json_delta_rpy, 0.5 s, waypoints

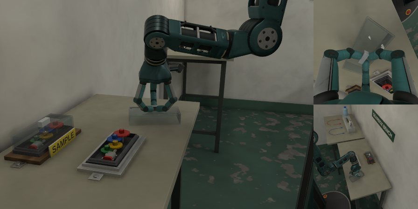R 363 94 33, 0 0 -100, -49 87 0, 14, tips 0 -18 136, 12 7 135, -12 7 135. Base. Camera 37 798 315, 39 -86 -32, -91 -41 1

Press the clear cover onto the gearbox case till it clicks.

{"arm": {"position": {"x": -0.3, "y": -0.1, "z": 12.6}, "grip": 0.00, "thumb": {"thumb_x": 0.0, "thumb_y": 7.2, "thumb_z": -3.4}, "index": {"index_x": -5.6, "index_y": -2.6, "index_z": -4.1}, "middle": {"middle_x": 5.4, "middle_y": -3.5, "middle_z": -4.5}}}
